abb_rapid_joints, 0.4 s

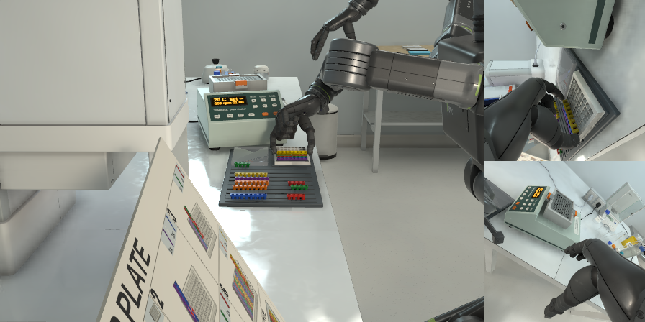R joints 41 131 -7 131 117 -56 31, 344 -343 1059, 0 0 -100, 100 0 0, 96, tips 15 -12 123, 21 106 124, 4 106 125, -13 107 122, -28 104 102. L joints 109 -7 -104 90 61 -115 75, 481 -8 883, 2 69 -72, -100 2 -2, 46, tips 14 -4 124, 15 -88 125, 6 -44 70, -10 -40 62, -22 -40 56. Torso joints 186. Base. Camera 538 1297 1280, 5 -95 -31, -100 -4 -1
T_ROB_R: MoveAbsJ [41.2,130.9,-7.5,130.5,117.2,-55.8,31.0], vmax, fine, tool0;
T_ROB_R: g_MoveTo 96.0;
T_ROB_R: Set_thumb [15.0,-12.0,123.1];
T_ROB_R: Set_index [21.1,105.6,124.2];
T_ROB_R: Set_middle [4.0,106.3,125.3];
T_ROB_R: Set_ring [-12.5,106.7,121.6];
T_ROB_R: Set_little [-28.1,104.4,102.2];
T_ROB_L: MoveAbsJ [109.0,-6.8,-104.1,90.3,60.7,-114.8,74.9], vmax, fine, tool0;
T_ROB_L: g_MoveTo 46.3;
T_ROB_L: Set_thumb [14.2,-4.4,123.9];
T_ROB_L: Set_index [15.0,-87.7,125.3];
T_ROB_L: Set_middle [6.4,-43.7,69.5];
T_ROB_L: Set_ring [-9.6,-40.4,62.3];
T_ROB_L: Set_little [-21.7,-39.6,55.9];
Set_torso [186.1];
Set_base [0.0,0.0,0.0];

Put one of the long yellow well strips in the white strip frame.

T_ROB_R: Set_thumb [14.9,-12.0,123.1];
T_ROB_L: MoveAbsJ [108.8,-6.6,-104.3,90.5,60.5,-114.7,75.1], vmax, fine, tool0;
T_ROB_L: g_MoveTo 31.4;
T_ROB_L: Set_thumb [14.8,-8.2,124.1];
T_ROB_L: Set_index [15.2,-84.1,125.5];
T_ROB_L: Set_middle [6.4,-43.7,69.4];
T_ROB_L: Set_ring [-9.6,-39.9,62.9];
T_ROB_L: Set_little [-21.5,-39.6,55.7];
